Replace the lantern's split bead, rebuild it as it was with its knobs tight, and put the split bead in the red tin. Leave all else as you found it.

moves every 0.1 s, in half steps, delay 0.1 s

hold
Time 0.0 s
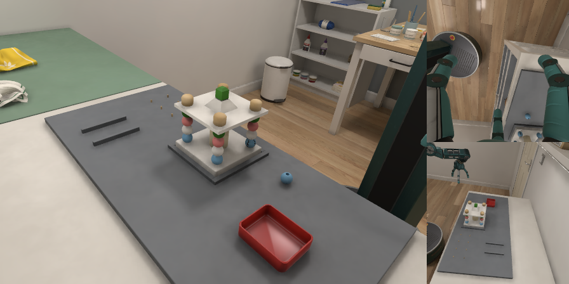C534 R619570351500600500406500467148t500416653i573542653m427542653e626504406

R500496500
R500490500e500490500
R500486500e500484500
hold
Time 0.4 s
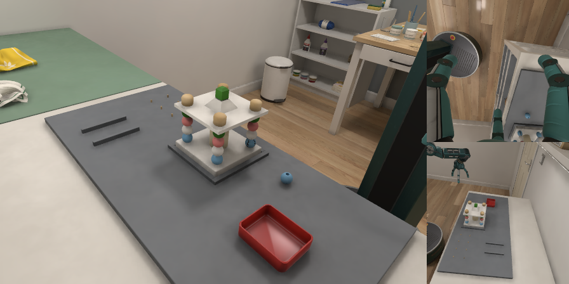C534 R619569351500600500406500467148t500416653i573542653m427542653e626504406

hold
hold
hold
R489494499499508502500t500502500i498499500m502499500
R480488500499518502500t500508500i493496500m507496500
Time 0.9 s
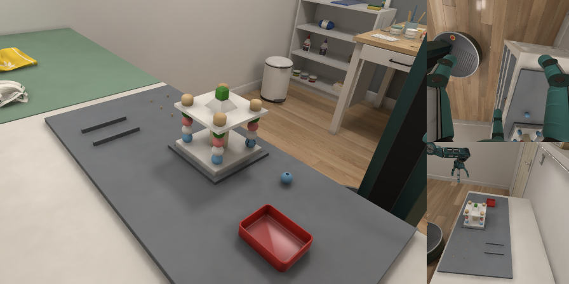C534 R619569351500600500406500467148t500416653i573542653m427542653e626502406

R470480499499528502500t500512500i490494500m510494500
R464478501500532504500t500511500i491495500m509495500
R462476502500536504500t500508500i491495500m509495500
R465474504499536502500t500505500i491495500m509495500
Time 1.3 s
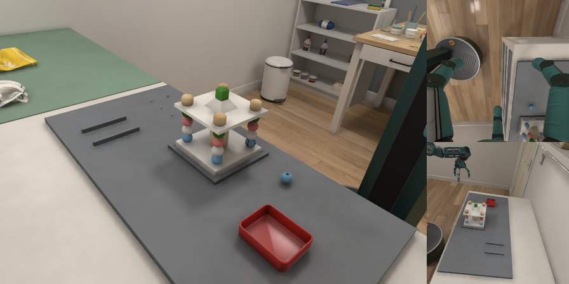C534 R613565351498600500401498484128t500428653i563536653m437536653e624503408

R464472506499536502500t500505500i491495500m509495500
R466472506500536500500t500506500i491495500m509495500
R467472509500536500500t500507500i491495500m509495500
R471472511498536499500t500508500i490494500m510494500
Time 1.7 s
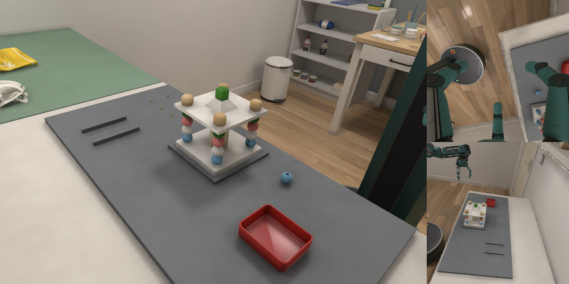C534 R606559352497600500401497510107t500435653i552530653m448530653e621505411

R473472512499536497500t500508500i490494500m510494500
R473470512500534496500t500508500i490494500m510494500
R478474510499528497500t500508500i490494500m510494500
R485480508499522497500t500508500i489494500m511494500
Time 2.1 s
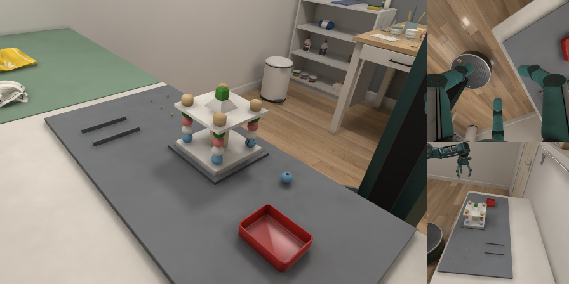C534 R600553354499600501406499535083t500445653i541523653m459523653e619506415

R493490506499514497500t500510500i489494500m511494500
Rt500512500i490494500m510494500
Rt500512500i495497500m505497500
Rt500513499i496498499m504498499
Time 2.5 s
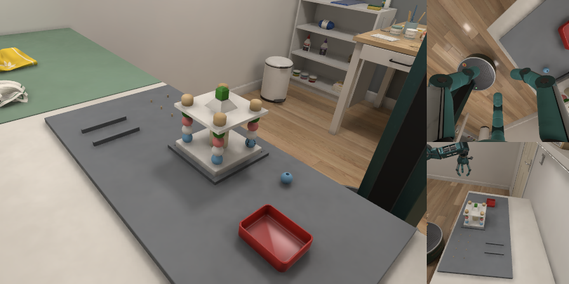C534 R598551355501600500411501546055t500457653i528516653m472516653e618507416

Rt500505499i493496498m507496498
Ri499499500m501499500
Rt500504500 B505500496
Rt500513496i487492494m513492494 B515500487
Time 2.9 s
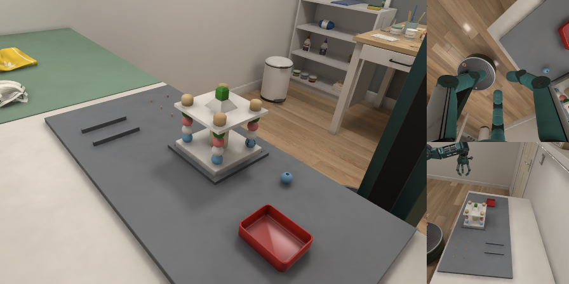C534 R598551355501600500411501545040t500467652i522513652m478513652e618507416

Rt500500501i501501500m499501500 B529499475
R489502499t500500501 B542499464
B553498456
B560497449
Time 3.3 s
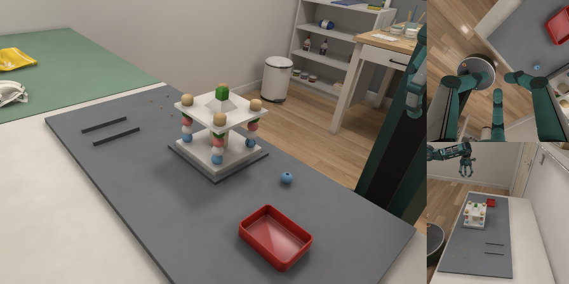C534 R582550357500600500414500551035t500471652i521512651m479512651e605507416

B564497445
R499500502500500500500 B565497446
R503498503 B562497448
B556497452
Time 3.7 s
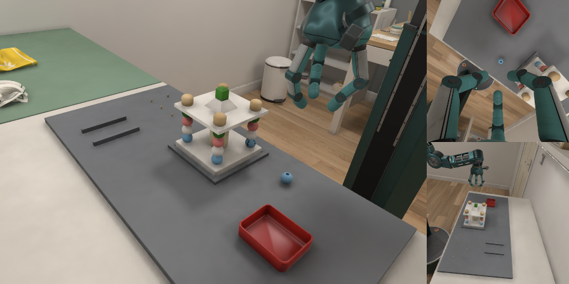C534 R540551364501600500423500563039t500472652i524514652m476514652e573507420

B548498460
B536499471
R507498499 B523499482
hold
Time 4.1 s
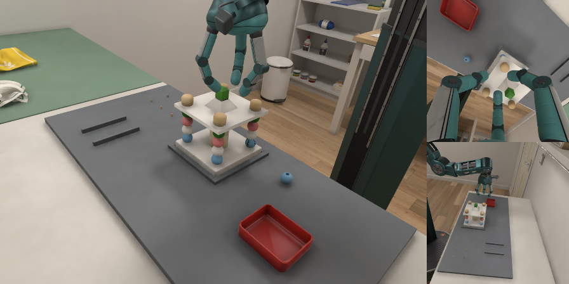C534 R508551375501600500431501572039t500472652i524514652m476514652e549507426

R512496497
hold
hold
hold
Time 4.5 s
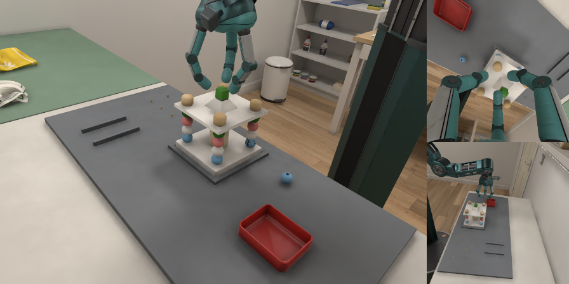C534 R507551376500600500432500573039t500472652i524514652m476514652e546507426

hold
hold
hold
hold
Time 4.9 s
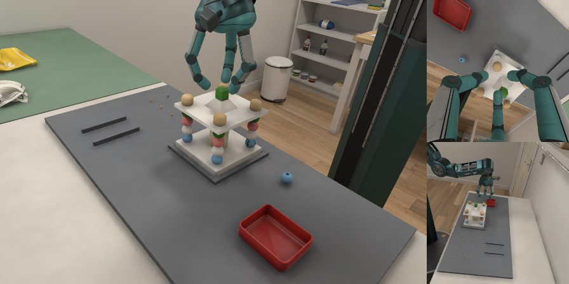C534 R506551376500600500432500573039t500472652i524514652m476514652e546507426

R503502499500510500500
R500508500500520500500
R499514502500530500500
R499514502500536500500
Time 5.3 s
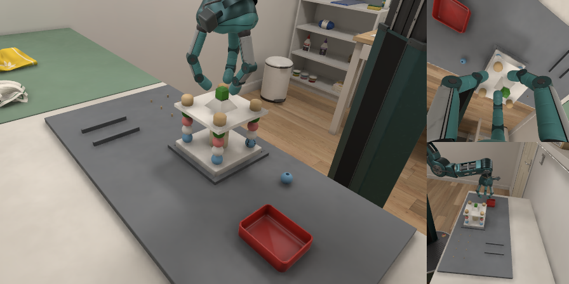C534 R506551376500600500437500577039t500472652i524514652m476514652e547508427

R502514501500538500500
R503514499500538500500
R503514499499538502500
R500514500499538502500
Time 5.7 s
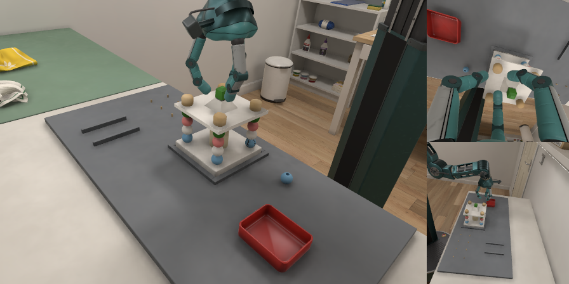C534 R506554376501600500459500591039t500472652i524514652m476514652e551511430

R500516500500538500500
R500516500500538500500
R500514500500538500500
R500514500500538500500
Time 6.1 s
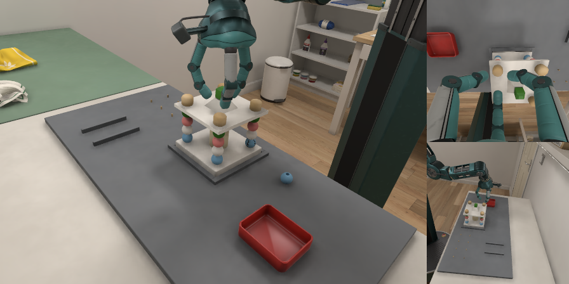C534 R506558376500600500486500599039t500472652i524514652m476514652e555514432

R501514498500538500500
R501514498499538502500
R500514500501538503500
R500514500500538500500
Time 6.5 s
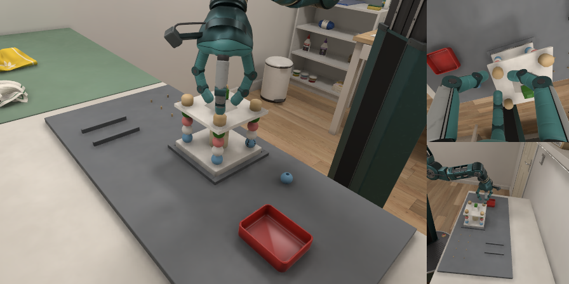C534 R506561376500600500513500599039t500472652i524514652m476514652e559516433

R502516501500538500500
R500516500500538500500
R500514500500536500500
R502514501500534500500t500503500i498499500m502499500
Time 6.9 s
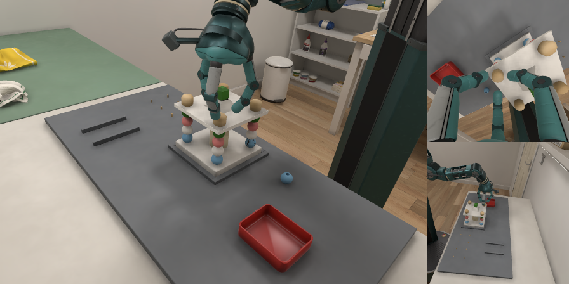C534 R506564376500600500540500592039t500472652i524514652m476514652e563517434

R502514501501522503500t500508500i493496500m507496500
R500514500t500504500i498499500m502499500
R500514500500500500500t500505498i492496497m508496497
R500512500t500502500i498499500m502499500
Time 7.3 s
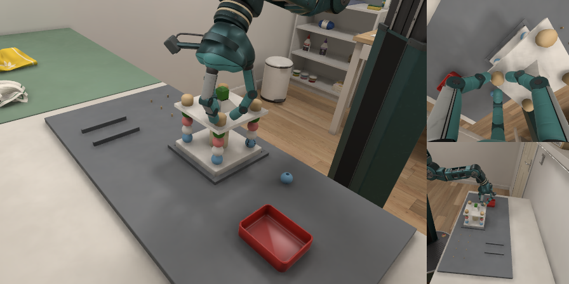C534 R507567376500600500554500584030t500478652i520512652m480512652e565518434

Rt500504501i497498501m503498501
Rt500498501
Rt500501500i498499500
Rt500508496i491495495m509495495
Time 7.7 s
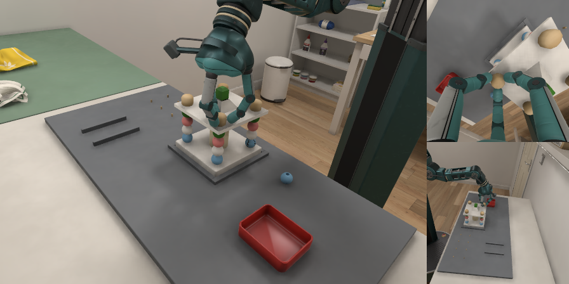C534 R507568375500600500554500584025t500478653i518510653m483510653e565518435

R500500500t500512495i487493493m513493493
R498500499500496500500t500510496i490494495m510495495
R497500501500484500500t500510496i489493494m510494495
R497500501500448500500t500511495i487492493m512493494
R497500501500410500500
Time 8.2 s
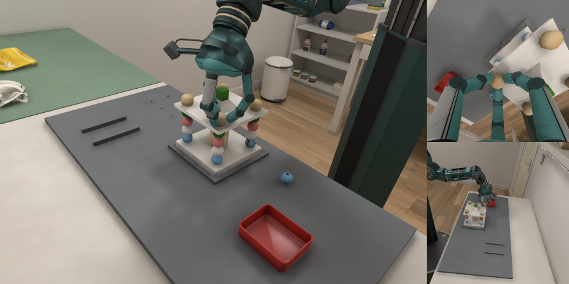C534 R507568376500600500550500587021t500480652i516509652m485509651e564518435

R497500501500388500500t500513494i485491492m513493493
R498500499500382500500t500515493i484490490m514492491
R498500499500382500500t500516492i482489489m516491490
R498498499500382500500
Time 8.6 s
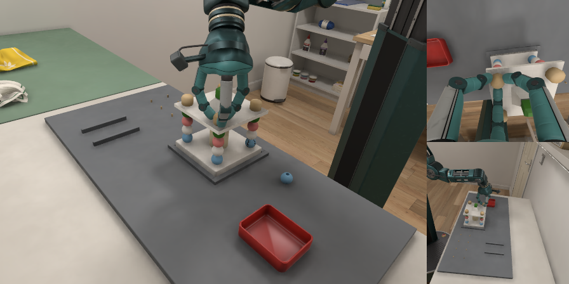C534 R506568376499600501481499598020t500481652i516509651m485508651e556514432

R499498497501382498500m515491491
R499498497501386498500t500512495i487492493m512493494
R501498498499410497500t500504498i495497498m504498498
R501498498501440498500t500499500i501500500m499500500
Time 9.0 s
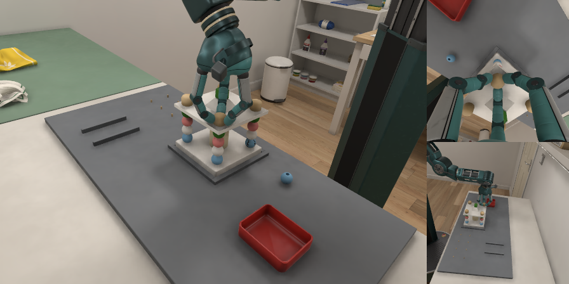C534 R506568376499600500415499552019t500481652i516509651m486508651e544504424

R503498499501486498500t500499500i501501500
R503500499502530501500t500498500i502501500m499501500
R500500500502572501500t500498500m499501500
R501502503500600500500t500495500i504502500m496502500
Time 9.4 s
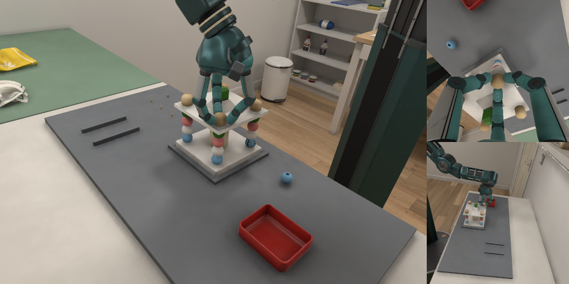C534 R506568375500600500408500539024t500479652i518510652m483510651e542502422

R501500503500614500500i504503500m495503500
R502500501500618500500i504502500m495503500
R500500500499618502500m497502501
R502502501499618502500t500503500i499499501m501499501
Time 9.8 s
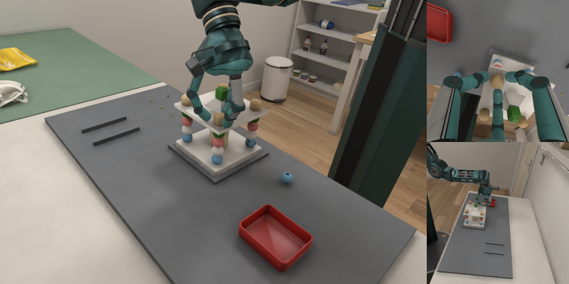C534 R506568376500600501460499592034t500474652i521512652m478513652e552512430

R503500499499616502500t500505500i497498501m507496501
R503500499498610499500m504498500
R501500498497578501500t500505500i495497500m505497500
R501500498499540502500t500504500i495497500m504498500
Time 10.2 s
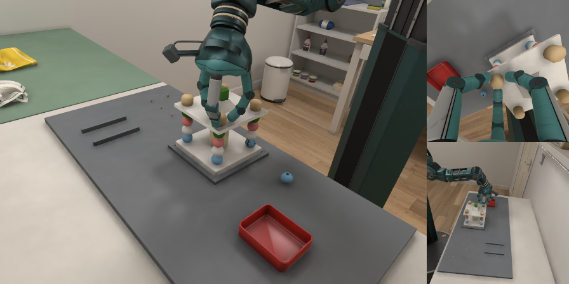C534 R506568376500600500540499591028t500478652i520511653m482511653e563518434

R500500500500508500500t500502499i496498498m503498498
R500500500500484500500t500506497i492495495m509495495
R499500502501444498500t500510495i487492492m514492492
R499500502503406499500
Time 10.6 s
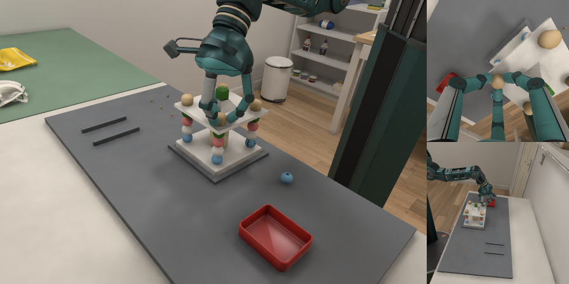C534 R506568375500600500552500586022t500480652i517510652m484509652e564518435

R499500502500386500500t500510495i487492493
R499500502500382500500t500512494i485491491m514492492
R499498502498380499500t500513494i483490490m516491491
R500498500499380497500t500514493i482489489m517490490
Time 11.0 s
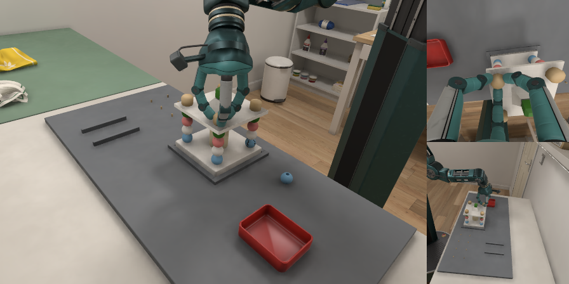C534 R506568376499600501482499598020t500481651i516509652m485509651e556514432

R500498500501382498500
R500498500500388500500t500510495i486492492m513493493
R500498500500410500500t500503499i495497498m504497498
R501498498501440498500t500499500i501500500m499500500
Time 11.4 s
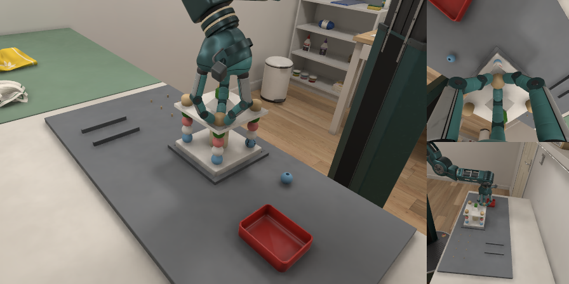C534 R506568376499600500415499552020t500481651i516509651m485509651e545505424

R501498498501486498500t500499500i501501500m499501500
R500500500500530500500t500498500i501501500m499501500
R499500502499574502500t500498500i502501500m499501500
R501500503499602502500t500495500i504502500m496503500
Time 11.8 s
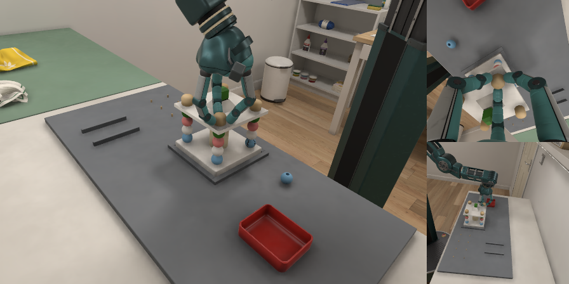C534 R506568375500600500408500539024t500479652i518510652m483510652e542502422

R502500501498614499500t500494500i504502500m495503500
R502500501498616499500t500496500i504502500
R502500501500618500500t500499501m497502501
R502500501500618500500t500501501i498499501m501499501
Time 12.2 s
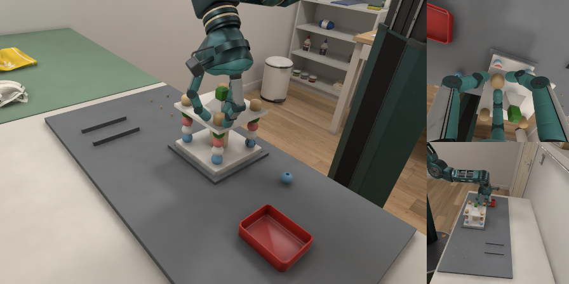C534 R506568376500600500460500592035t500473652i522513652m478512652e552512430

R501500498500616500500t500507501i495497501m503498501
R501500498499610502500t500505500i496498500m504498500
R502500496499578502500t500506500i495497500m505497500
R501500498499540502500t500501500i496497500m505497500
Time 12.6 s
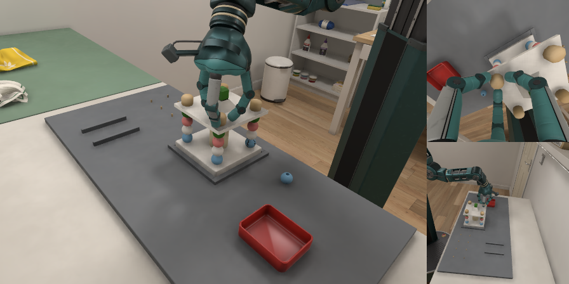C534 R506568376500600501540499591028t500478653i519511653m480512653e563517434

R500500500500508500500t500503498i496498498m503498498
R502502501500484500500t500508497i490494495m509495495
R502502501501444498500t500510496i488493494m511494494
R502500501501406498500t500510496i487493493m512493494
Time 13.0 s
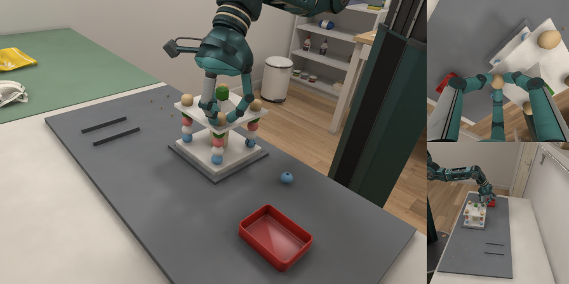C534 R506568375500600500552500586022t500481652i517510652m483510652e564518435

R499500502500386500500t500511495i485492492m514492493
R499500502500382500500t500513494i483491490m515491491
R499500502500382500500t500514493i482490489m517490490
R499500502501382498500t500515493i481489489m518490490
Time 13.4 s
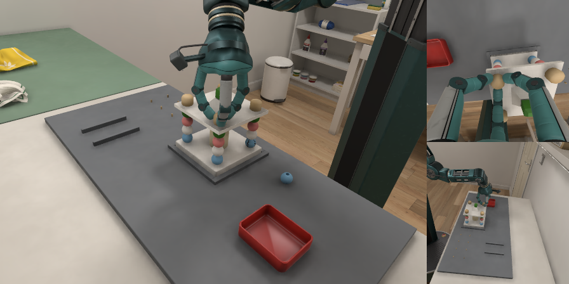C534 R506568375499600500481499598020t500481652i516509652m484509651e556514432

R499500502501382498500
R499498502501388498500t500511495i485492492m514492493
R500498500500410500500t500504499i495497498m505497498
R502498501500438500500t500499500i501500500m499500500
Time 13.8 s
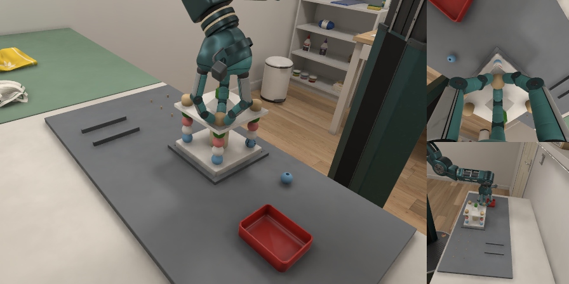C534 R506568375500600500415500552020t500482652i516509652m484509651e544504424

R502498501500468500500t500499500i501501500m499501500
R500500500500488500500t500498499i501501499m499501499
Rt500498499i501501499m498501499
R500500500t500494500i504503500m496503500
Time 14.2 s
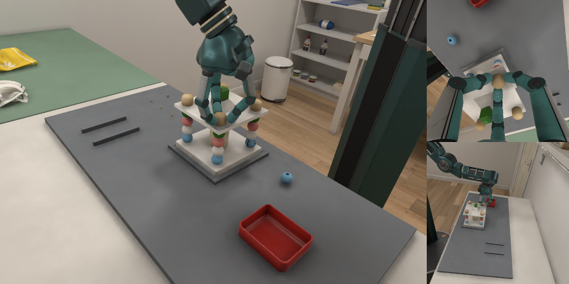C534 R506568376500600500403500525024t500480652i518511652m483510652e541500420

Rt500495501i505503500m495503501
Rt500496501
R499500502500504500500
R497500501500520500500
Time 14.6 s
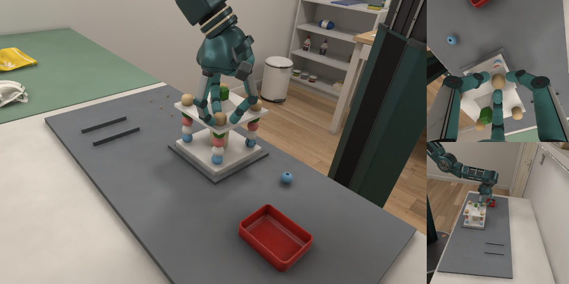C534 R507568375500600500403500525035t500474652i523513652m478513652e541500420

R498500499500542500500
R500500500500574500500
R502500501500600500500t500499500
R502500501500614500500
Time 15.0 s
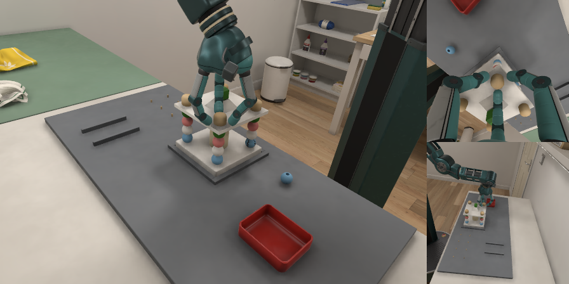C534 R506568375500600500415500552036t500474652i523513652m477513652e544504424

R502500501500616500500
R502500501500616500500
R502500501499616502500t500502500i499499500m502499500
R502500501499618502500t500508500i494496500m504498500
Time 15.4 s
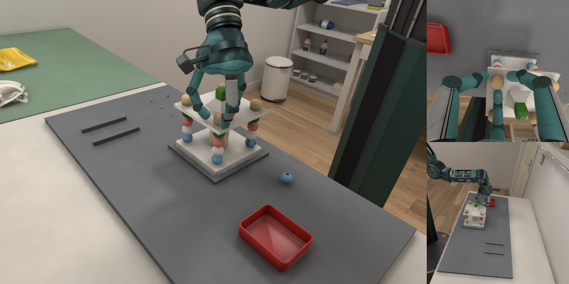C534 R506568376500600501480499598037t500473652i523514652m477513652e555514432

R503500499497612501500t500510500i491495500
R502500496497578501500t500504500i497498500m504498500
R501500498500540500500t500499500i496498500m504498500
R500500500500508500500i501500500m504498500
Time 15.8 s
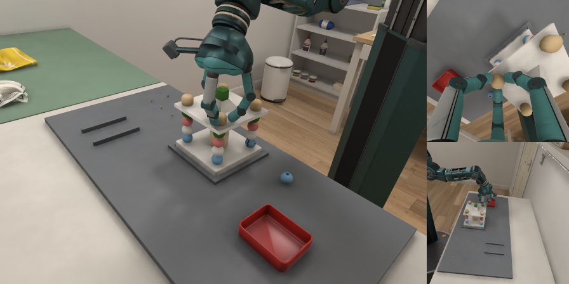C534 R506568375500600500551500586025t500480653i518510652m481511652e564518435

R500500500500484500500t500505498i495497498m504498498
R501502503500442500500t500512496i488493494m511494494
R499502502503406499500t500517493i481489489m518490489
R499500502501386498500i481489488m518490489
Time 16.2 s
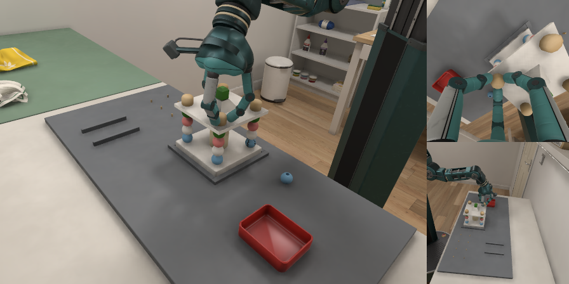C534 R506568376500600500541500591021t500481652i517510652m484509652e563518435

R499500502501382498500t500515493i481489489
R499500502498380499500
R499500502498382499500
R499500502501382498500
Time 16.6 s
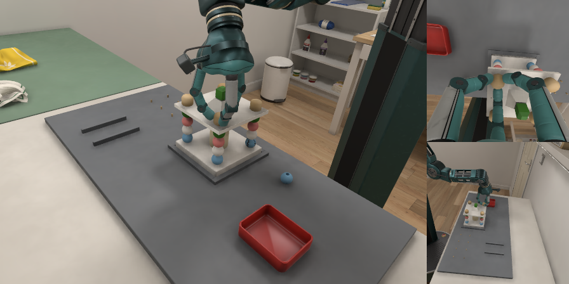C534 R506568375499600500461499592020t500482652i516509651m484509651e553512431

R500500500501386498500t500511495i486492493m513492493
R500498500501408498500t500504498i495497498m505497498
R500498500501440498500t500499500i501500500m499500500
R500500500503486499500t500499500
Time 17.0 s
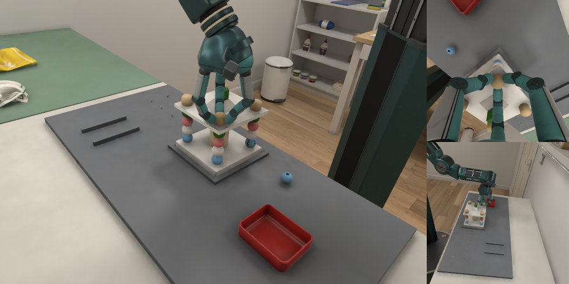C534 R506568375500600499408500539020t500482652i516509652m484509652e543502422

R500500500502530501500t500498500i501501500m499501500
R499500502500572500500t500498500i502501500m498501500
R501500503500602500500t500494500i505503500m496503500
R501500503500616500500t500494500m495503500
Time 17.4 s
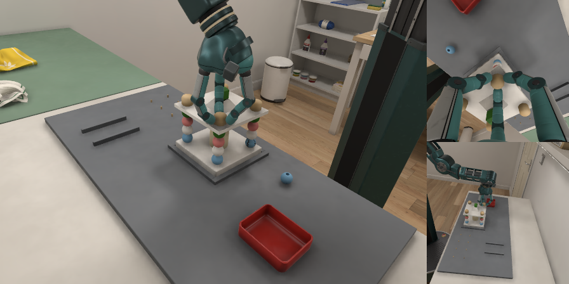C534 R506568375500600500415499552025t500479652i518510652m482511652e544504424

R502500501500618500500
R502500501500616500500i502501500
R503500499499616502500t500503500i499499500m502499500
R503500499499616502500t500509500i497498500m507496500
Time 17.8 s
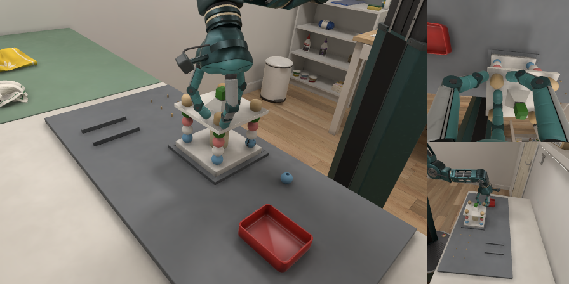C534 R506568376500600501481499598036t500473652i522513652m477513652e555514432

R501500498497610501500t500507500m508495500
R501500498497578501500t500505500i497498500m503498500
R501500498500540500500t500499500i497498500m499500500
R500500500500508500500i497498501
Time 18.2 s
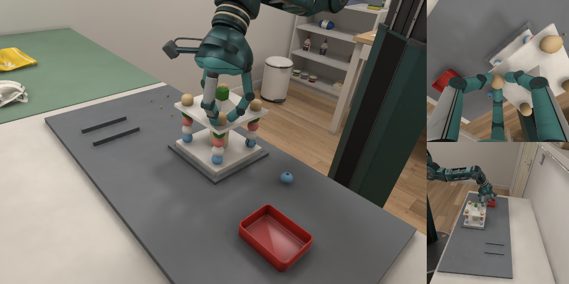C534 R506568375500600500551500586025t500480653i519511652m482510652e564518435

R500502500500484500500i497498501
R501502503500444500500t500504498i497498498m504497498
R501500503503406499500t500511496i490494494m512493495
R500500500500386500500t500516493i483490489m519489490
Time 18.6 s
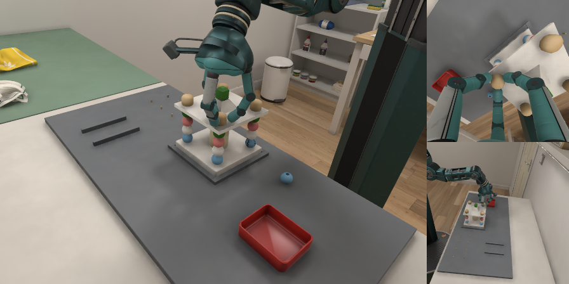C534 R506568376500600500541500591024t500479652i517510653m482510652e563518435

R498500499500382500500t500517492m518490490
R498498499498382499500
R500498500500382500500
R500498500500382500500
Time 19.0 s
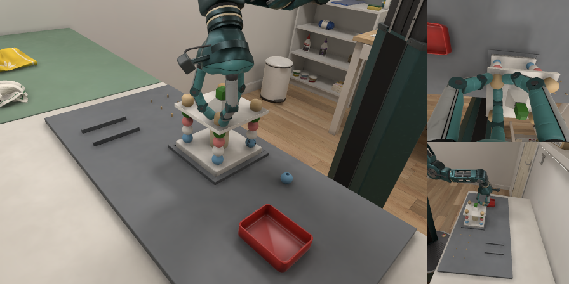C534 R506568376500600500461499592019t500481652i515508651m485509651e553512431

R500498500501388498500t500512495i489493494m513492493
R500498500501410498500t500504498i496498498m505497498
R502498501500442500500t500499500i501500500m499500500
R502498501500488500500t500499500i501501500
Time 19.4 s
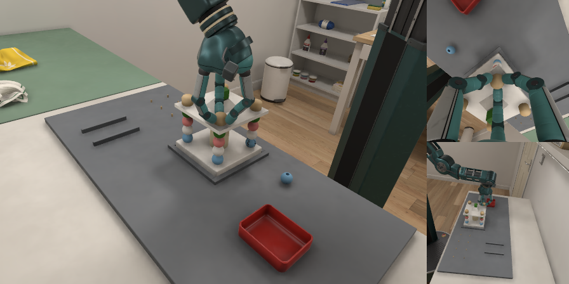C534 R506568375500600500408500539020t500480652i515509651m484509651e542502422

R502500501500530500500t500498500i501501500m499501500
R499500502500572500500t500498500i502501500m498501500
R499500502500600500500t500496500i504502500m496502500
R502500501500614500500t500496500i505503500m495503500
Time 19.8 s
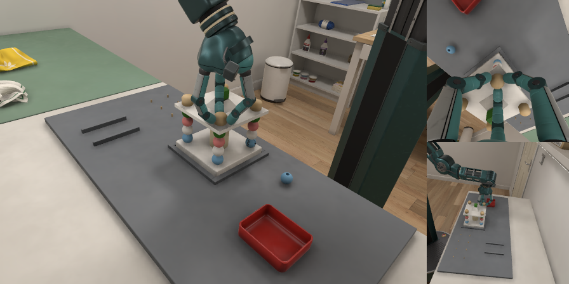C534 R506568376500600500415499552025t500478652i517510651m482510652e544504424

R502500501500618500500i505503501
R502500501499618502500
R500500500499616502500t500503500i499500501m501499501
R503500499499616502500t500505500i493496501m507496501
